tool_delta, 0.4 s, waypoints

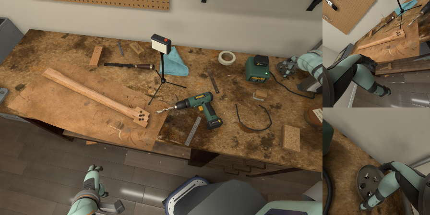R 666 741 603, 2 100 3, 45 -3 89, 81, tips 12 -13 101, 18 93 102, 4 92 102. L -216 587 28, 0 100 1, 41 0 -91, 69, tips 13 1 104, 18 -80 106, 3 -80 105. Base. Camera 750, -3 89 45, 100 4 0

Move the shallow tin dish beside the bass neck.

R501501480500500500497t501509502i499489503m500497501 L500500500500500500500t500500500i500500500m500500500 B500500500
